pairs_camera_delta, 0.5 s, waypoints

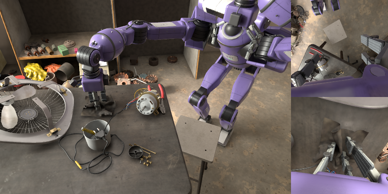R -213 31 998, 0 74 67, -10 -67 74, 27. L 322 -181 835, 0 74 67, 78 41 -46, 128. Camera 1433, 0 -74 -67

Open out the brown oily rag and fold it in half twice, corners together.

R: position x=+0 y=+4 z=+0 grip=-8 | L: position x=-1 y=+1 z=+0
